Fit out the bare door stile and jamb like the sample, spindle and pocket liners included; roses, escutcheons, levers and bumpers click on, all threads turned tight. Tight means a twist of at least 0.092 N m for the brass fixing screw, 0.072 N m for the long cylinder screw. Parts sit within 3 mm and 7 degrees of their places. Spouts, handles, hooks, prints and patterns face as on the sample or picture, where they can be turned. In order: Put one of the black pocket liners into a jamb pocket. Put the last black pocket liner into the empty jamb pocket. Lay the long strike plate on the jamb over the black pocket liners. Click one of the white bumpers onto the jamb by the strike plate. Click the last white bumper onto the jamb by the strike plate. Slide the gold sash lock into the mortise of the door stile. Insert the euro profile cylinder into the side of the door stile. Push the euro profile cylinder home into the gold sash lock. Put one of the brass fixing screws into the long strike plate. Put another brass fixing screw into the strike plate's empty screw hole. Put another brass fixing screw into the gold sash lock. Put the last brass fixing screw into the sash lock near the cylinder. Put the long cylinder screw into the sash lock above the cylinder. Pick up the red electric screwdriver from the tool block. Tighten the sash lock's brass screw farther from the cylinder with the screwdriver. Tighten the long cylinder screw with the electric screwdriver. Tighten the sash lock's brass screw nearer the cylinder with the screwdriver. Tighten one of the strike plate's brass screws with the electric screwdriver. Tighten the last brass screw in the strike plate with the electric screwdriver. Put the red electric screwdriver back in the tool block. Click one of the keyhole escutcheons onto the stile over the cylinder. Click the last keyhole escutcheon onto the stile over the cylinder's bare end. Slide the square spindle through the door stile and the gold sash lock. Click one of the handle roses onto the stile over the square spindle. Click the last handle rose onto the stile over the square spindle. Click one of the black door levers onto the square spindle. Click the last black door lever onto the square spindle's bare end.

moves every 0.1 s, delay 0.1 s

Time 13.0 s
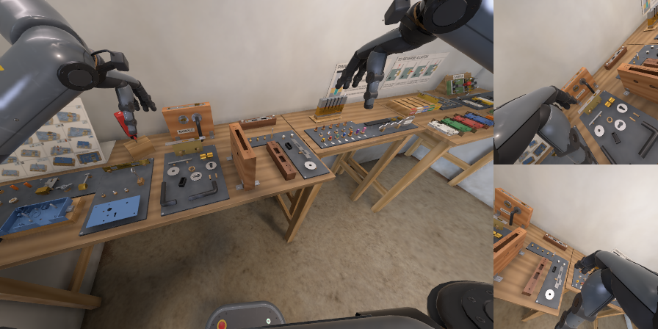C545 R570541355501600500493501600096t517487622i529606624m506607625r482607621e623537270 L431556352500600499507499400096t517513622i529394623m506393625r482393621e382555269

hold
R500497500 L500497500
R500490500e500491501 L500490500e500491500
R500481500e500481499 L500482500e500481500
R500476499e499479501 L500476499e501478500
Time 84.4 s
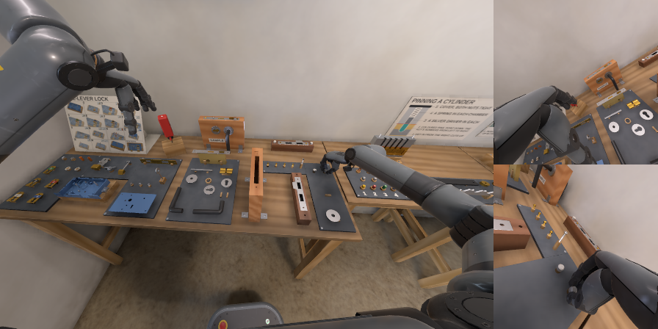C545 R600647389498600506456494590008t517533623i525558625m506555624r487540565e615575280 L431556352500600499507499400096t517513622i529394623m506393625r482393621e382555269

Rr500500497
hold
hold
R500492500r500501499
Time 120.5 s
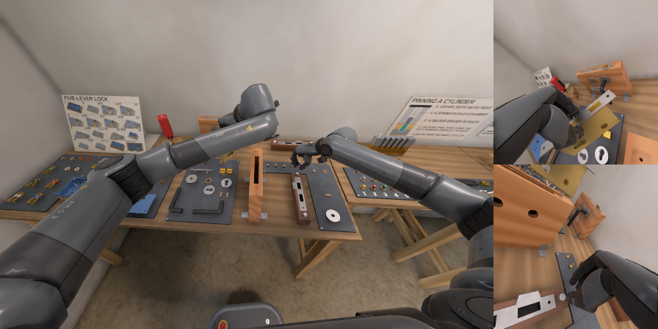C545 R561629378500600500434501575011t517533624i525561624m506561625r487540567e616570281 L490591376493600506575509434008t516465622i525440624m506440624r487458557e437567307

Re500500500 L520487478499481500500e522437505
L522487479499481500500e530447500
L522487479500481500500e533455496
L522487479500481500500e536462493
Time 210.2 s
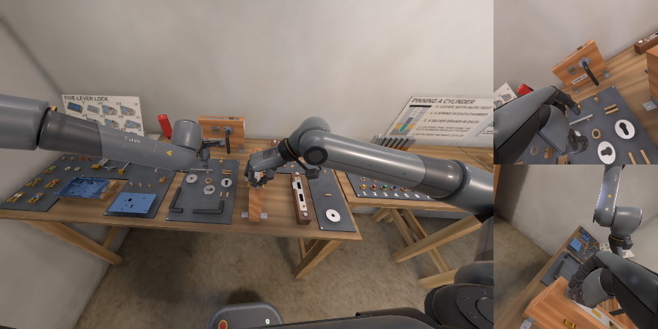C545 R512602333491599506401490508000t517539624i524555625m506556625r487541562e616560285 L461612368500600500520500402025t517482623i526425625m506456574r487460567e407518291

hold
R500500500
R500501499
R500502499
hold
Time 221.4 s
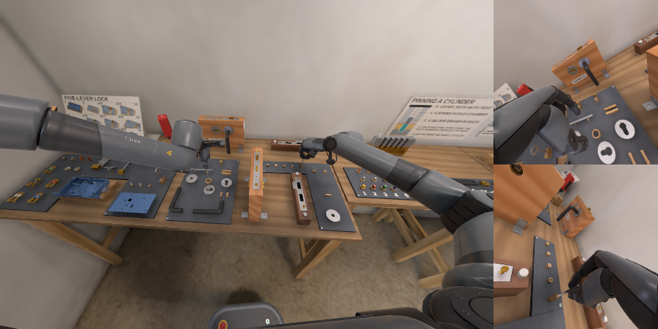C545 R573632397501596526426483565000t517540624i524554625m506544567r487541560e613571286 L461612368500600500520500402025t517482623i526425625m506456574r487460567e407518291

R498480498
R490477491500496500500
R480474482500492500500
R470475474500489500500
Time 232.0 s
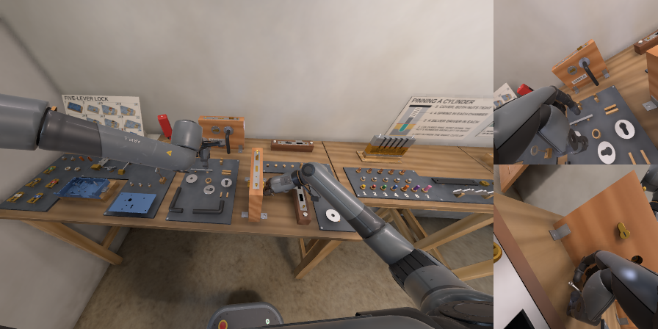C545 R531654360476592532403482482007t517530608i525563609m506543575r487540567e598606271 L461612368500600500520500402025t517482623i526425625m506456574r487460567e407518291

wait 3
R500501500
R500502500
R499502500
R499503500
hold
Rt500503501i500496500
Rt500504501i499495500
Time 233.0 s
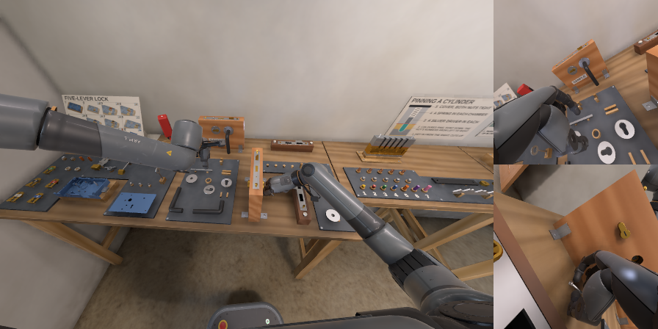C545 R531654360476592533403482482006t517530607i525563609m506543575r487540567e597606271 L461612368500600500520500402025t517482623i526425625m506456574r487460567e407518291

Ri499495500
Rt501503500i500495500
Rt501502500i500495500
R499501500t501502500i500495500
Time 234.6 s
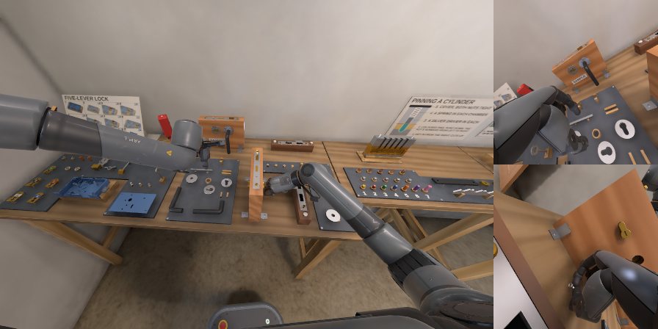C545 R531654360476592532403481482000t517537607i524551609m506544569r487540561e597606271 L461612368500600500520500402025t517482623i526425625m506456574r487460567e407518291

R501498500
R502494500
R501490500t501503499i500497498m500501498r500501499
R501487500t501502499i500498499m500501500r500501500
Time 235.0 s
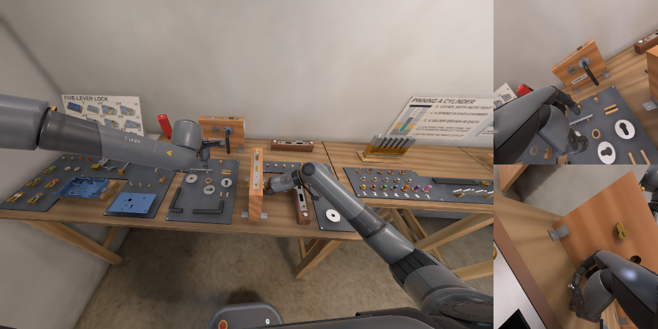C545 R531653360476592532403482482000t517537607i524551609m506544567r487540559e598606271 L461612368500600500520500402025t517482623i526425625m506456574r487460567e407518291

R502486500m500500501r500501501
R502486500r500500502
R501488500m500500502
R501491500
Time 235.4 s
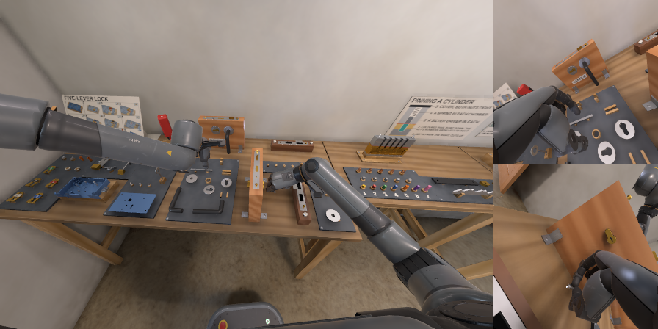C545 R532647360476592532403482482000t517537607i524551609m506544567r487541560e599604271 L461612368500600500520500402025t517482623i526425625m506456574r487460567e407518291

R501494500
hold
R500499500
hold
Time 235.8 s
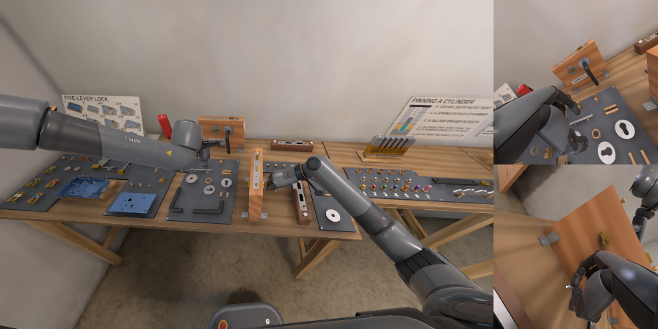C545 R532645360476592532403482482000t517537607i524551609m506544569r487541561e600604271 L461612368500600500520500402025t517482623i526425625m506456574r487460567e407518291

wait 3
R501492500
R502484500500500501500
R503478499497503503500
R503477498494506505500
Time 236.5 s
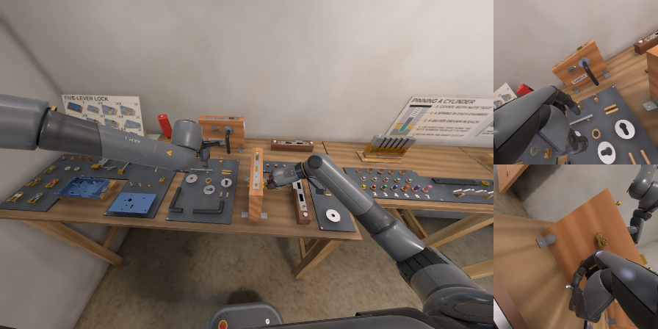C545 R532642360476592532404481482000t517537607i524551609m506544569r487541561e601603271 L461612368500600500520500402025t517482623i526425625m506456574r487460567e407518291

R503479499490508507500
R502484499488509508500
R501486499487510509500
R501487498487511509500
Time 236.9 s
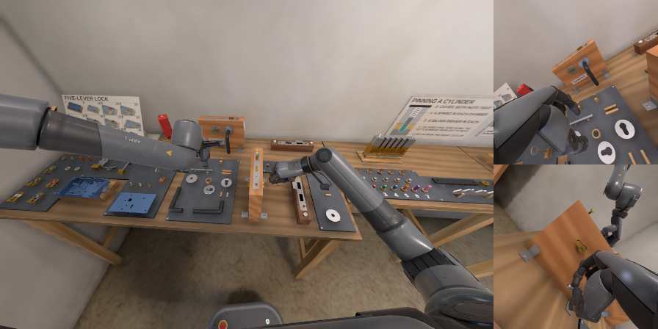C545 R533633359471593523404471495000t517537607i524551609m506544569r487541561e602602271 L461612368500600500520500402025t517482623i526425625m506456574r487460567e407518291

R501487497487511509500
R502486497488511509500
R502486498488511510500
R502487498487511510500
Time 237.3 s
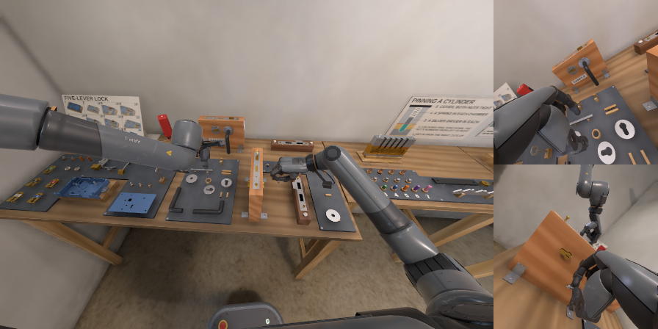C545 R534627358461591512410460517000t517537607i524551609m506544569r487541561e603603269 L461612368500600500520500402025t517482623i526425625m506456574r487460567e407518291

R501487498487511509500
R501487498488511509500
R502487498488511509500
R502487497487511509500
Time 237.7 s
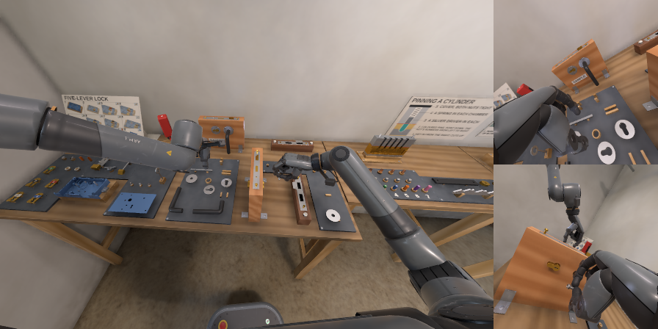C545 R534621357450586502421453540000t517537607i524551609m506544569r487541561e604604265 L461612368500600500520500402025t517482623i526425625m506456574r487460567e407518291

R502487498487511509500
R501487497488510509500
R501487497488511510500
R502487497487511510500
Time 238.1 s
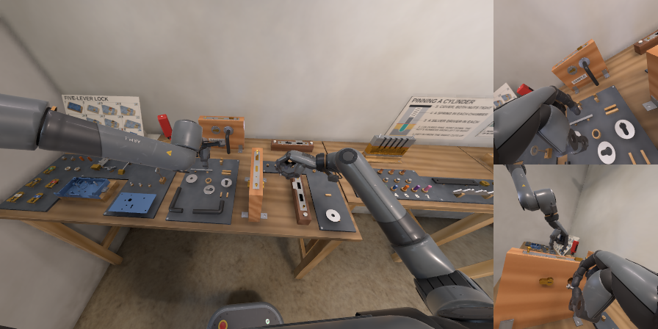C545 R534616356440580496434453558000t517537607i524551609m506544569r487541561e605604261 L461612368500600500520500402025t517482623i526425625m506456574r487460567e407518291

R502487497487511509500
R502487497488511509500
R501488497488511509500
R501488497487511509500
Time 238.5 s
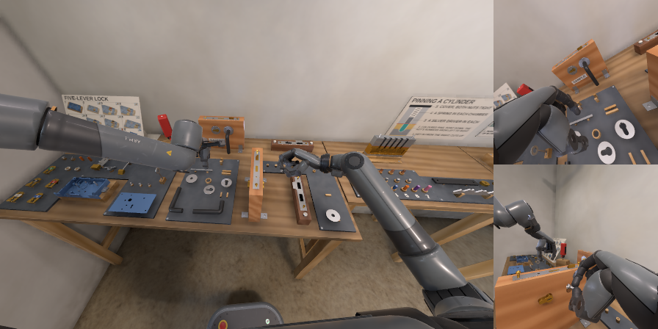C545 R534609354427568493454458578000t517537607i524551609m506544569r487541561e606605256 L461612368500600500520500402025t517482623i526425625m506456574r487460567e407518291

R501487497487510509500
R502487496488510509500t500502500i500497498
R502488496488511509500
R501488496487511510500
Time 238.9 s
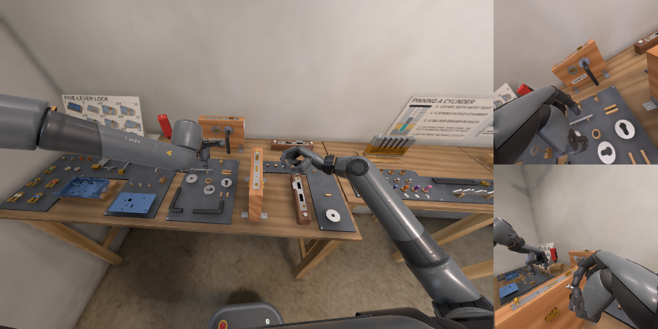C545 R534604353419558493470468590000t517537607i524551609m506544569r487541561e607605251 L461612368500600500520500402025t517482623i526425625m506456574r487460567e407518291

R501487497487511510500
R500487497488511509500
R498489496488511509500
R494489495487511509500
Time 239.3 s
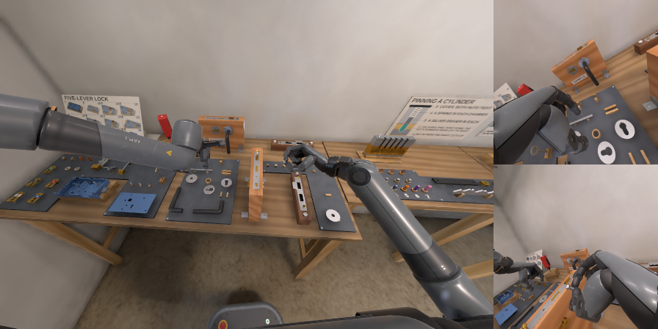C545 R535598352410544499491485598000t517537608i524551609m506544569r487541561e608605246 L461612368500600500520500402025t517482623i526425625m506456574r487460567e407518291

R489491494487511509500
R483492493487511510500
R477494492487511510500
R472495492487511509500
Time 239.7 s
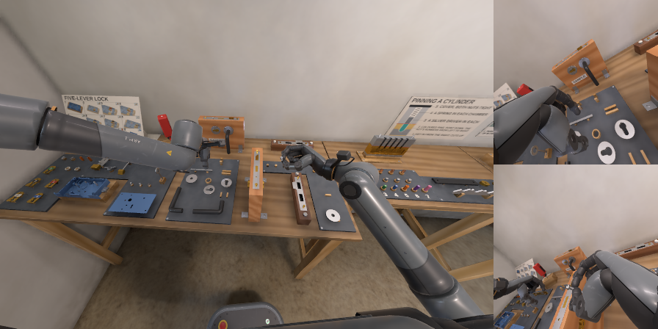C545 R530594350406532507508504600000t517537608i524551609m506544569r487541561e605608242 L461612368500600500520500402025t517482623i526425625m506456574r487460567e407518291

R470495492487511509500
R470495492488511509500
R472496493489510508500
R476498494490508507500
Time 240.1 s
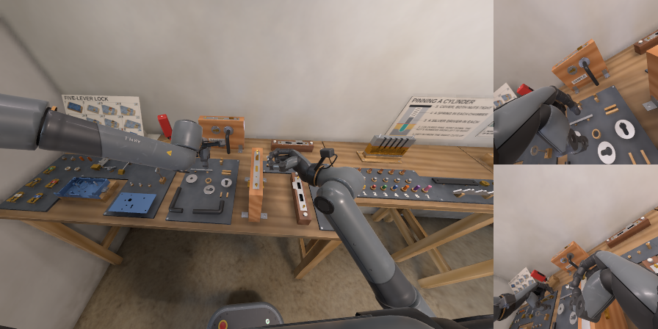C545 R518591347404522518523524594000t517537608i524551609m506544569r487541561e590618241 L461612368500600500520500402025t517482623i526425625m506456574r487460567e407518291

R485504496494505505500
R493509498497503502500
R498509499
hold
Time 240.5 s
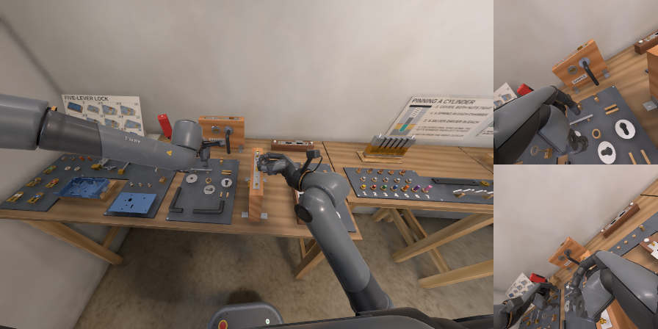C545 R511592345404517524529535589000t517537608i524551609m506544569r487541561e580622239 L461612368500600500520500402025t517482623i526425625m506456574r487460567e408518291

R500502500500500501500
hold
hold
hold
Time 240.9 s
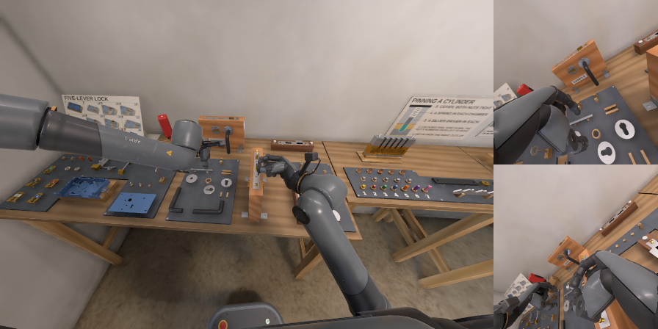C545 R511594345404516525529536589000t517537608i524551609m506544569r487541561e579622238 L461612368500600500520500402025t517482623i526425625m506456574r487460567e407518291

hold
R499500500501498501500
R499501501503497502500
R499503502506495503500
R499504502507494503500
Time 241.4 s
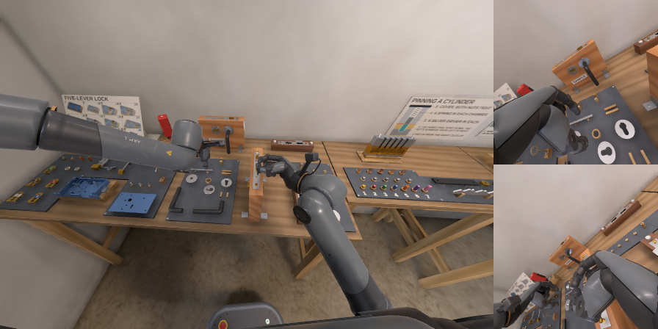C545 R510594345404514523526535590000t517537608i524551609m506544569r487541561e580622238 L461612368500600500520500402025t517482623i526425625m506456574r487460567e407518291

R500505502506494503500
R500505501504496503500
R500506500502498502500
R500506500
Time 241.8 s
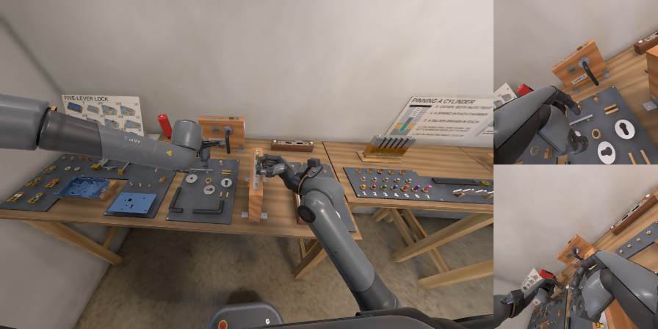C545 R510596346402508516517528594000t517537608i524551609m506544569r487541561e585620237 L461612368500600500520500402025t517482623i526425625m506456574r487460567e407518291

R499504500
hold
hold
Rt501503499i500498499
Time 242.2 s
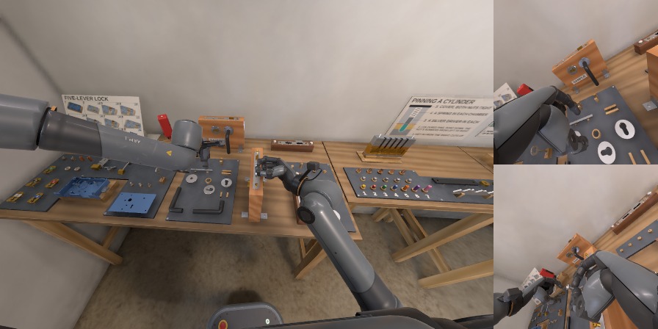C545 R510597346401507515517527595000t517537608i524551609m506544569r487541561e586620237 L461612368500600500520500402025t517482623i526425625m506456574r487460567e407518291

hold
hold
R501500499
R501501499
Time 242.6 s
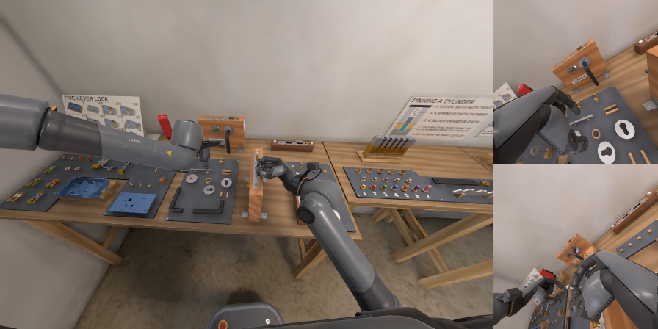C545 R510597346401507515517527595000t517537608i524551609m506544569r487541561e586620237 L461612368500600500520500402025t517482623i526425625m506456574r487460567e407518291

R501502499
R500502499
R500502500
R500502500
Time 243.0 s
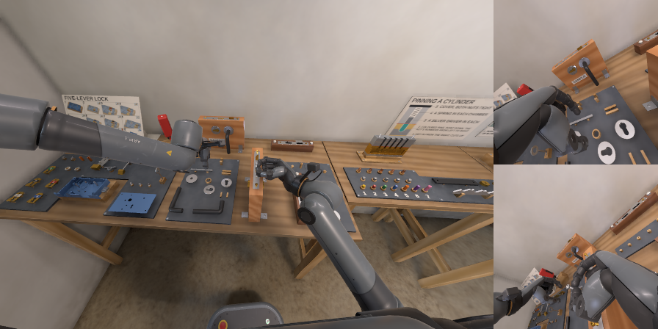C545 R510598345401507515517527595000t517537608i524551609m506544569r487541561e586620236 L461612368500600500520500402025t517482623i526425625m506456574r487460567e407518291

hold
hold
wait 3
R500501500
R501502500501500501500
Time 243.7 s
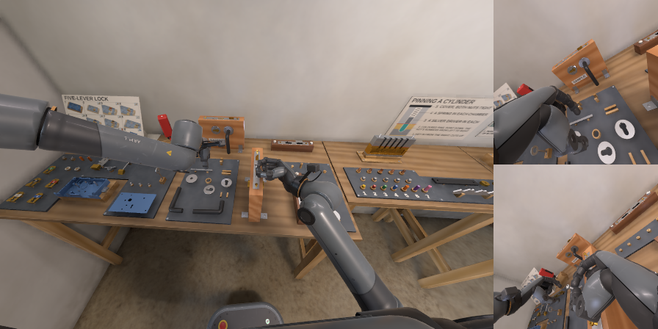C545 R510598345401507515517527595000t517537608i524551609m506544569r487541561e586620236 L461612368500600500520500402025t517482623i526425625m506456574r487460567e407518291

R501503500501500502500
R501504499501500502500
R501504499501500502500
R501503499501500502500
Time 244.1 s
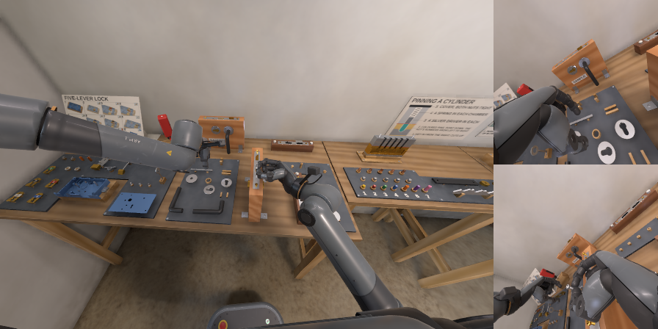C545 R510600345401505515516526595000t517537608i524551609m506544569r487541561e586619235 L461612368500600500520500402025t517482623i526425625m506456574r487460567e407518291

R501503500
R500503500500500501500
R500503500
R500504500
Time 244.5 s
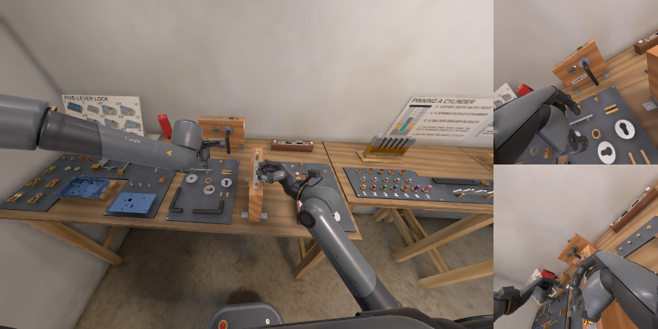C545 R511601345401502515515526595000t517537608i524551609m506544569r487541561e587619234 L461612368500600500520500402025t517482623i526425625m506456574r487460567e407518291

R500504500
R500503500
R500503500
R500504500
